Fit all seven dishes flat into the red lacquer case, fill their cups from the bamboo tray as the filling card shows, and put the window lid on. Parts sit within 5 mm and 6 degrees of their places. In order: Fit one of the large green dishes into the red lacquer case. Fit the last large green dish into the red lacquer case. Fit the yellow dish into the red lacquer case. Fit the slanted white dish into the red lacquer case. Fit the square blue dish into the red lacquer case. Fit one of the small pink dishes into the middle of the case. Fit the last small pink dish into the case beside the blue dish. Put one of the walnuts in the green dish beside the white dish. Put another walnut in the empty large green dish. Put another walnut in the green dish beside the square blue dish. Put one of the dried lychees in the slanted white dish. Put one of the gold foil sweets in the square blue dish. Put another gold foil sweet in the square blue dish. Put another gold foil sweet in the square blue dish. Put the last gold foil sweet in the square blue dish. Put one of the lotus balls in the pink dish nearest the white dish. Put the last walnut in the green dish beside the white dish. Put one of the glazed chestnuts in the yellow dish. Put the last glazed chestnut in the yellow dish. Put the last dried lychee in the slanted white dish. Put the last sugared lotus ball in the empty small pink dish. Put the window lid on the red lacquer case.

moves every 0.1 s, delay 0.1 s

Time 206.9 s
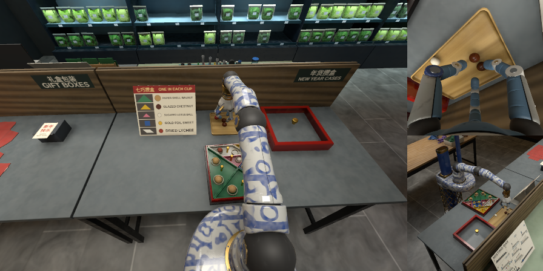C549 R527667429500600507457493590037t500474646i523513647m477513646e533594344

R500509501501505497500t500501500i498499500m501500500
R501518502503509495500t500504499i494496498m505497499
R500527502503510494500t500501500i499499500m501500500
R501528502502508495500t500504499i495497498m505497499
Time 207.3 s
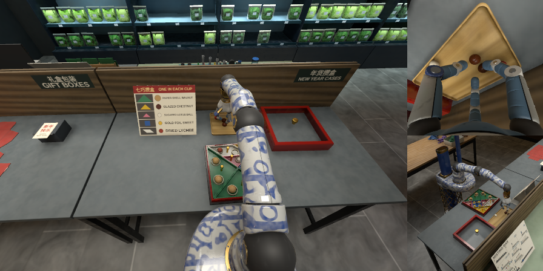C549 R528673430506599509466493594030t500476646i519511646m479512646e531595344

R500526501501505497500t500499501i502501501m499501501
R500520501
R500511500i503502501
Rt500499500
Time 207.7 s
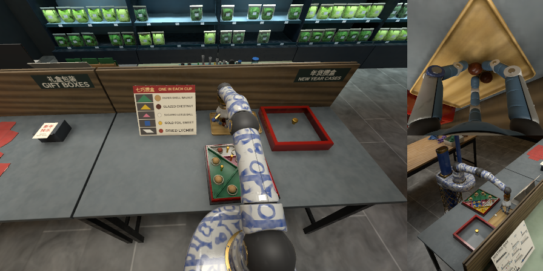C549 R528682430510599510470494595032t500476647i521512646m479512647e529600345

hold
hold
hold
Rt500505500i496498500m504497500
hold
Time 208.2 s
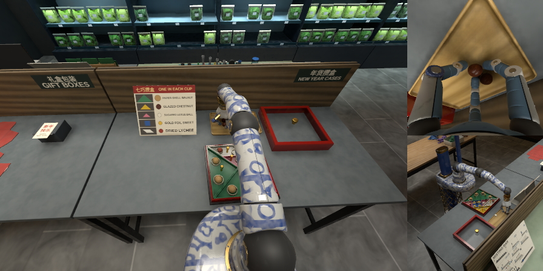C549 R528682430509599510470493595032t500476647i521512646m479512647e529600345

Rt500505500i496498500m505497500
Rt500502499i498499499m503499499
Rt500505498i494496497m507496497
Rt500508496i489494494m511494494
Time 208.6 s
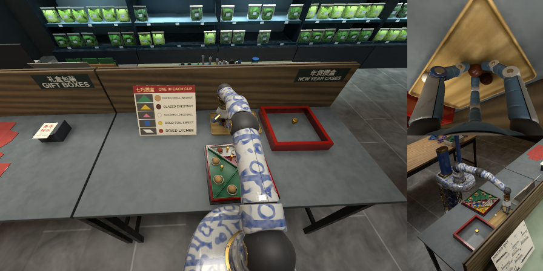C549 R528682430509599510470493595024t500480646i518510646m482510647e529600345

Rt500509496i488493494m512493494
hold
hold
R500492500
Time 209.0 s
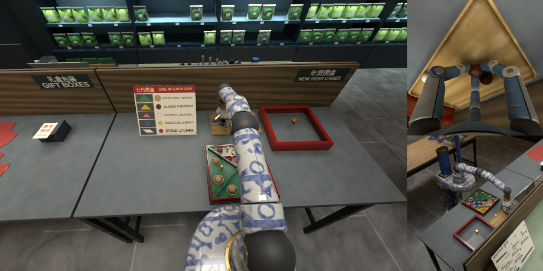C549 R528682430509599510470493595022t500481646i517510646m483510646e529600345

R500483500i489495495
R501472499
R502465496
R508466484
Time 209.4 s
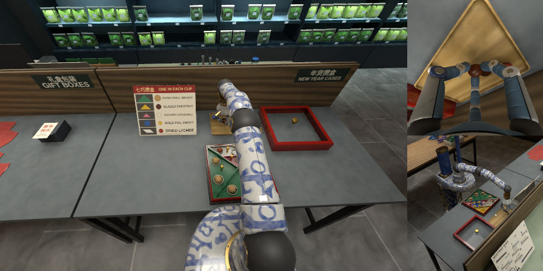C549 R528672429509599510470493595022t500481646i517510646m483510646e529593344

R516473470499500501500
R523484457
R526494450498500502500
R528499446497500502500
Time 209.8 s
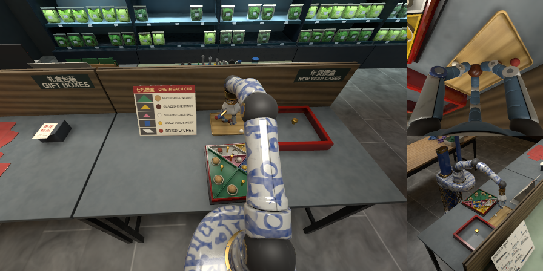C549 R536665413508599510470493595022t500481646i517510646m483510646e536569333

R528500447497500502500
R528500448e520469471
R527502449497500501500e519474473
R523511456497500502500e515484481
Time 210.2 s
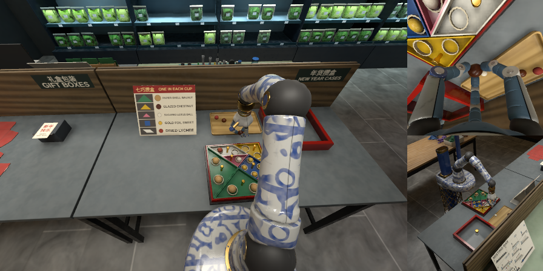C549 R547665392506600508469495595022t500481646i517510646m483510646e543555321

R517520467e511495492
R510523483
R504519493
R501511498
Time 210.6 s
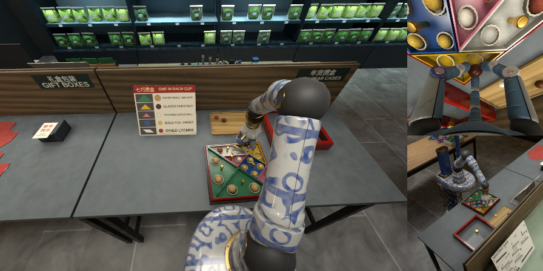C549 R552673383505600506470496595022t500481646i517510646m483510646e546555320

R500504500
Ri488495495m510492494
hold
hold
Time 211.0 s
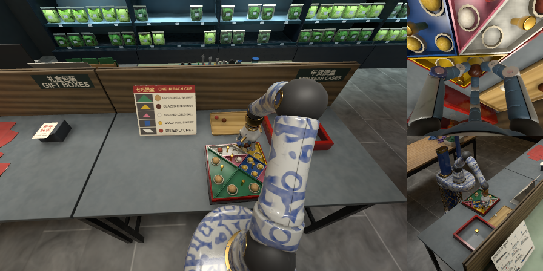C549 R552674383505600506470496595022t500481646i517510646m483509646e546556320

R500500500
R501502501499500500500
R501504502
R500505502i490495495m512494494
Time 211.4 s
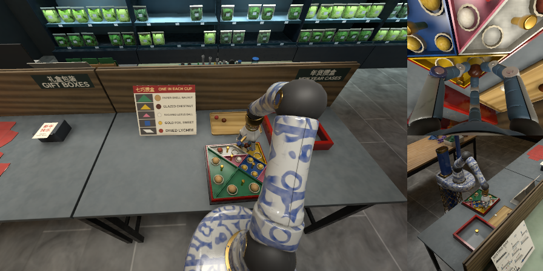C549 R552675383505600505470497595022t500481646i517510646m483509646e547556321

R500505500
R500504500
R500504500
R500505500
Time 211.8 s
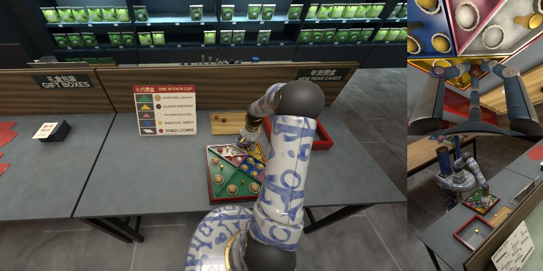C549 R552677383505600505470497595022t500481646i517510646m483509646e547558322

R500504500
hold
R500500500
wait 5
Rt500505498i493496497m508495496
Rt500501499i498499499m502499499
Rt500499500i501500500m499500500
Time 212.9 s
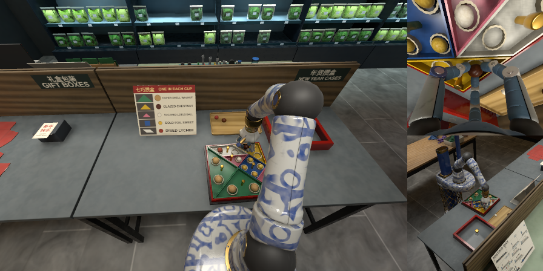C549 R552678383505600505470497595023t500481645i517510646m483510646e547558323

Rt500499500i501501500m499501500
Rt500498500i502501500m499501500
Rm499501500
hold
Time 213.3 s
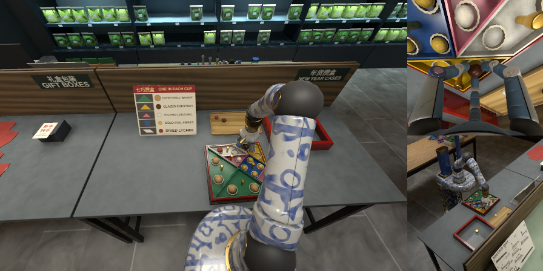C549 R552678383505600505470497595026t500479646i518511645m481511646e547558323

Ri502502501
R500497500i503502501
R500489500m499501500
R499479502i501500500
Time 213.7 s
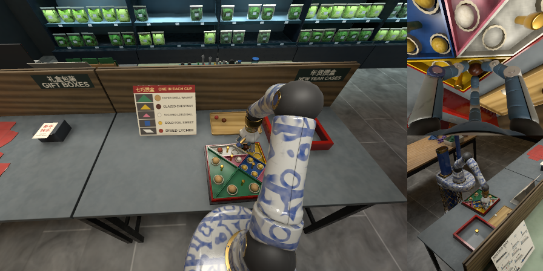C549 R552677383505600505470497595028t500478646i520512646m481511646e547557322

R496468508501498499500t500499500m499501500
R491466520501496499500t500498501m499501500
R483478538503492498500t500498501i501500501
R476495553504489497500t500498501
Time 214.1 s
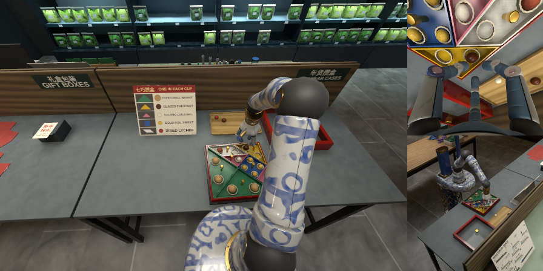C549 R550665389506600507466496594031t500477646i520512646m479512646e544555321

R472503560505488496500
R472504560505488496500
R473503560506488497500
R473504560507488497500
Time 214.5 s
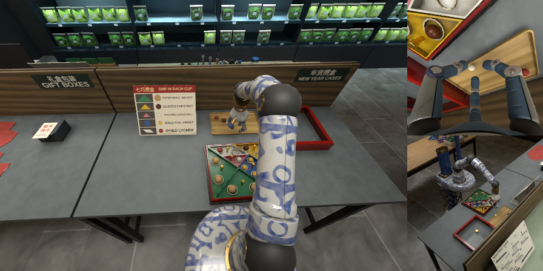C549 R539665413509599513450493586033t500476647i521512647m479512646e538570333

R475504556507488497500
R477504549506489498500
R484503535505493499500
R490503523504495499500
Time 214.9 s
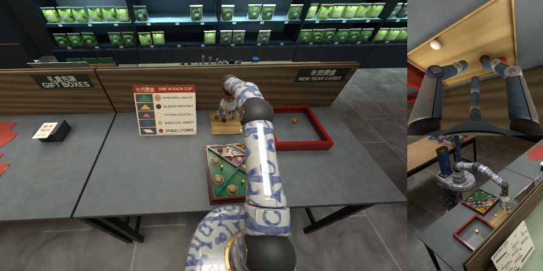C549 R529667435509597521437489577033t500476647i521512647m479512646e532589343

R495501512
hold
hold
hold
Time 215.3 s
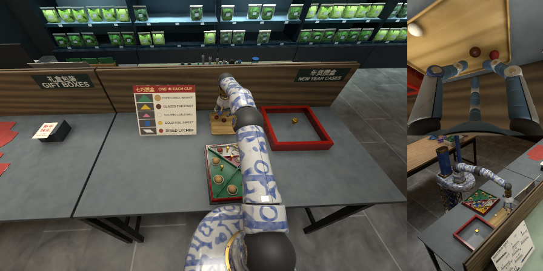C549 R528667439509597524435487575033t500476647i521512647m479512646e531593344

hold
R500509500
R500518499
R500527499
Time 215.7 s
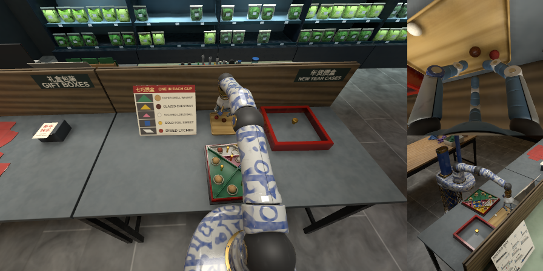C549 R528669439509597524435487575033t500476647i521512647m479512646e531595344

R500529500
R500526500
R500519500
R500510500
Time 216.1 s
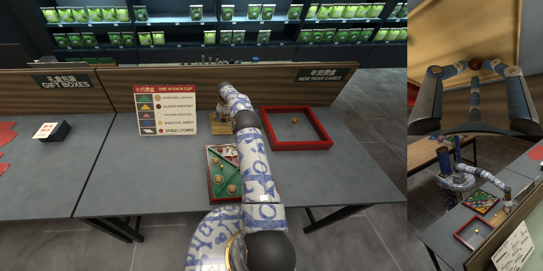C549 R528680439509597524435487575033t500476647i521512647m479512646e531600345

hold
hold
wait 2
Rt500503500i497498500m502499500
Rt500505500i495497500m504498500
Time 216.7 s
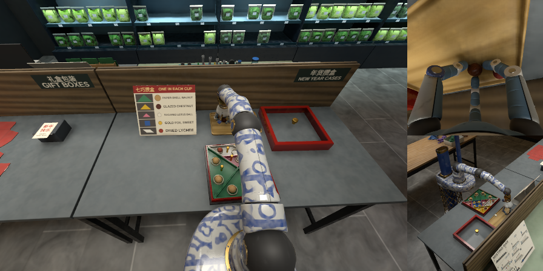C549 R528682439509597524435487575032t500476647i521512647m479512646e531600345

Rt500505500
Rt500501500i498499499m500499500
Rt500504498i494497497m504497498
Rt500507497i490494495m509495496
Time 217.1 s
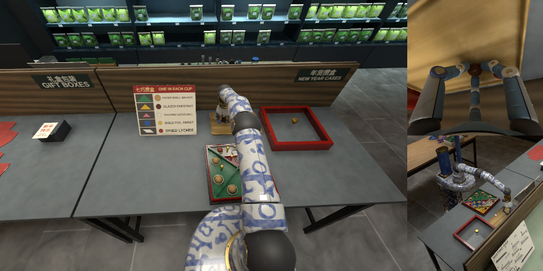C549 R528682439509597524435487575025t500480647i517510646m481510646e531600345

Rt500509496i489494495m511494495
hold
Ri490494495
Rm511495495
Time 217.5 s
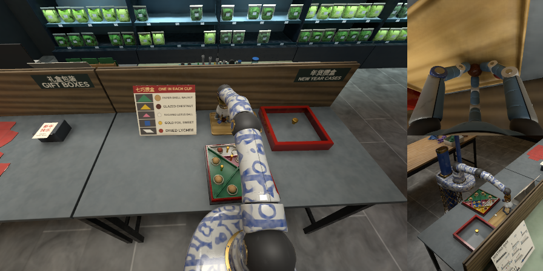C549 R528682439509597524435487575022t500481646i516509646m483510646e531600345

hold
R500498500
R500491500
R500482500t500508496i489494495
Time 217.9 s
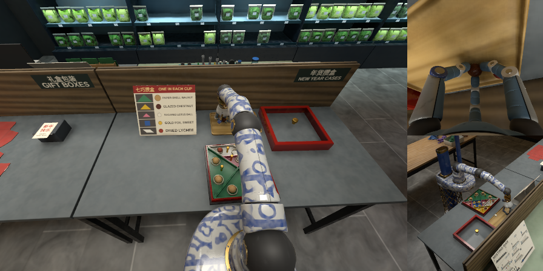C549 R528681439509597524435487575022t500481646i517509646m483510646e531599345

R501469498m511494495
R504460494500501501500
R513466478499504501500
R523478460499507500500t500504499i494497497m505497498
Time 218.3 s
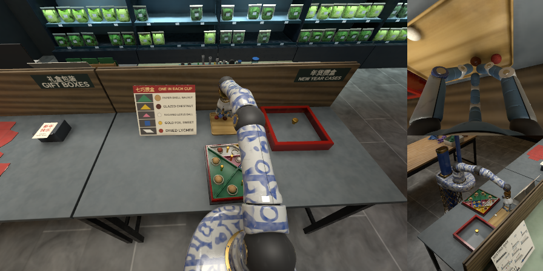C549 R530667435509597524437486576003t500488642i507504642m492505642e533586342

R529490448499509500500t500493504i509505505m492504505
R526496453498508501500m491505505
R514499475
hold
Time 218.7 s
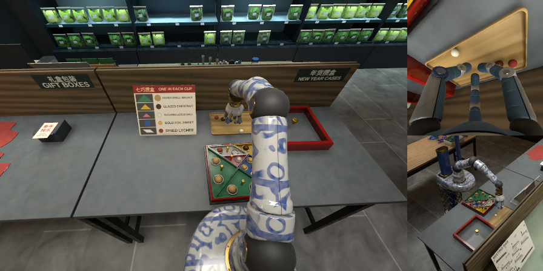C549 R539664419510597523444487582018t500482646i515508646m485508646e538567332

R500501500
R500500500500500500500
hold
hold
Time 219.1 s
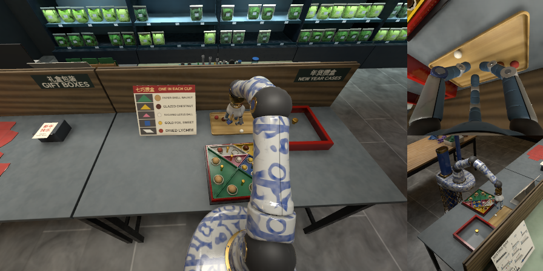C549 R539664418510597522444487582020t500481646i516509647m484509646e538567332

hold
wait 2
R500495498500504500500t500496500i504502500m496502500
R500490497500510500500
R499486495500519500500t500496500i503502500
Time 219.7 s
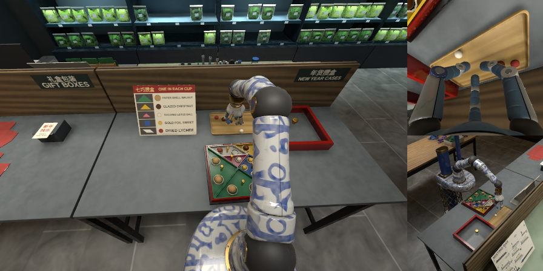C549 R539663418512597522450487585026t500479646i518510647m482510646e537567331

R499483493500526500500
R500481491500533500500
R500480490500536500500
R500481490500534500500
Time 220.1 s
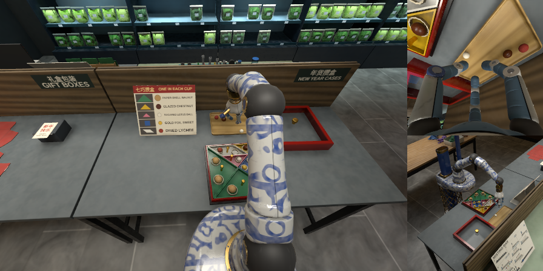C549 R539655414519597515491487599029t500477646i520511647m480511646e530564329

R500483491500530499500
R500487494500523499500
R499492496500515500500
R500496498499508500500
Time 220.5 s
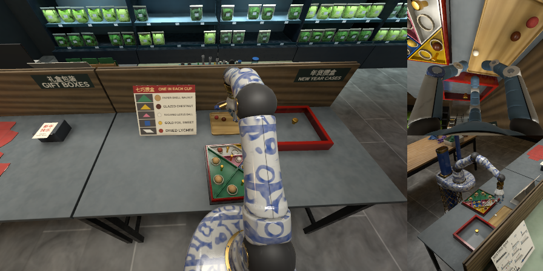C549 R539650411523597508525486596029t500477646i520511647m480511646e527564329

hold
hold
hold
hold
R498503505501503502500
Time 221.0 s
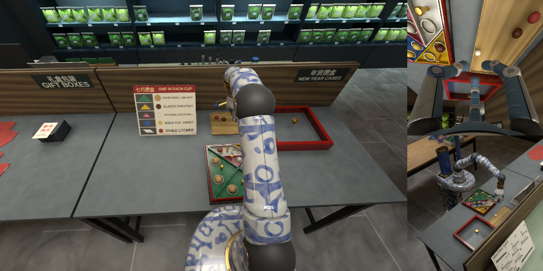C549 R539649411524597506527487595029t500477646i520511647m480511646e526564329

R496507511502507505500
R493513521504512509500
R490518529506516512500
R486523537508520515500
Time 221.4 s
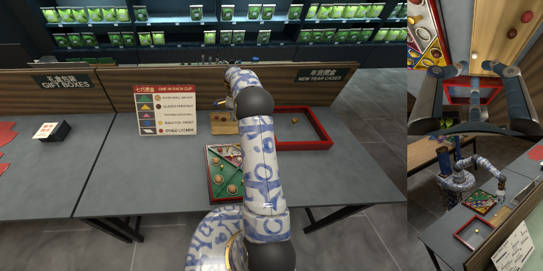C549 R537653417516598507540487591029t500477646i520511647m480511646e528573335

R484526541510522516500
R485525540512522515500
R487521534512519512500
R490515525509514509500
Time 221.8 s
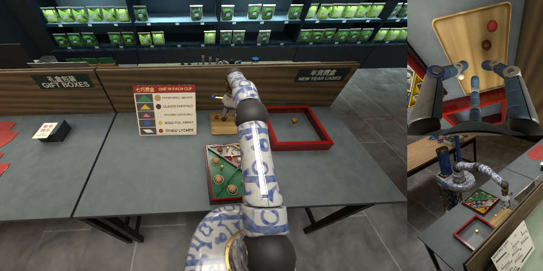C549 R530663433500598518568487572030t500477646i520511647m480511646e531588342

R493510517507509506500
R497505510
hold
hold
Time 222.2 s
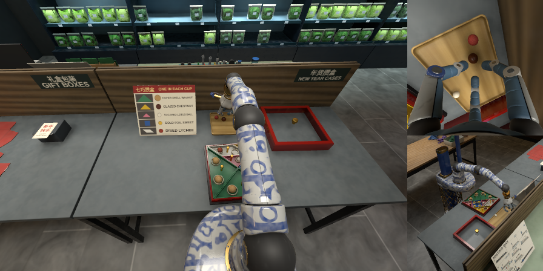C549 R528667440496597525576487563030t500477646i520511647m480511646e531592344

hold
hold
R500509502500501500500t500498500i502501500m498501500
R500519504
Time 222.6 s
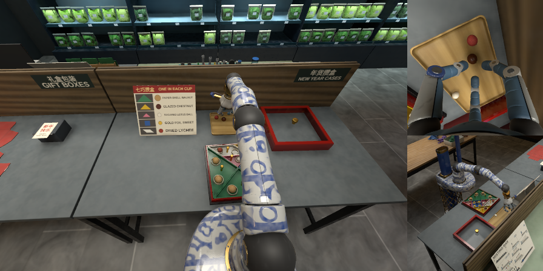C549 R528667440495597526576487563030t500477646i520511647m480511646e531593344

R500527504
R500530504
R500527502
R500521501
